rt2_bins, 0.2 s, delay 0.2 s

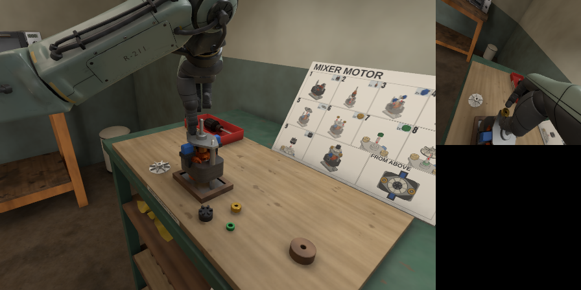R 620 157 159, 0 1 -100, 14 99 1, 13, tips 20 33 149, 21 79 150, 8 52 89, -13 49 80. Camera 524 -346 350, 27 86 -43, 96 -29 2

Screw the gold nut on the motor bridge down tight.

0 128 128 128 128 128 128 249 128 129 128 129 125 128 128 128 128 128 128 128
